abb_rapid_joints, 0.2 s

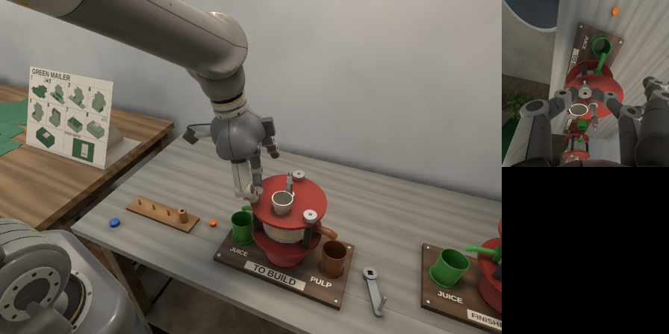R joints -9 -6 -20 127 -27 58 -48, 449 -114 252, 13 -15 -98, 87 49 4, 23, tips 0 -25 176, 30 106 171, 0 22 178, -30 106 170. Torso joints 703. Base. Camera 96 -404 658, 60 51 -61, 63 -78 -3
MoveAbsJ [-9.4,-5.6,-19.9,127.2,-27.3,57.7,-48.4], vmax, fine, tool0;
g_MoveTo 23.1;
Set_thumb [0.0,-24.7,175.8];
Set_index [30.3,106.0,170.5];
Set_middle [0.0,21.7,178.5];
Set_ring [-30.3,105.9,170.4];
Set_torso [703.3];
Set_base [0.0,0.0,0.0];

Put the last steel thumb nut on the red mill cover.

MoveAbsJ [-9.3,-5.3,-20.0,127.4,-27.0,57.0,-48.1], vmax, fine, tool0;
g_MoveTo 8.1;
Set_thumb [0.0,-21.4,174.7];
Set_index [30.3,106.2,170.4];
Set_middle [0.0,16.0,176.9];
Set_ring [-30.3,106.0,170.3];
Set_base [-0.1,0.0,0.0];
